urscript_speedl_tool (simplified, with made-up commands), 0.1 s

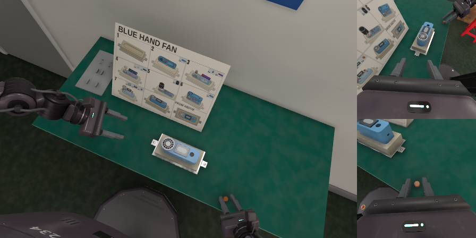R 222 753 2, -13 70 71, 98 0 18, 30. L -154 638 228, 76 65 -6, -8 0 -100, 57. Base. Camera 776, 6 92 38, 100 -6 0

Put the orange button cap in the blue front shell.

right: speedl(in_tool([0.000, 0.000, 0.000, 0.00, 0.00, 0.00]), a=5)
right: rq_move(232)
left: speedl(in_tool([0.000, 0.000, 0.000, 0.00, 0.00, 0.00]), a=5)
left: rq_move(124)
set_base([0.000, 0.000, 0.00])
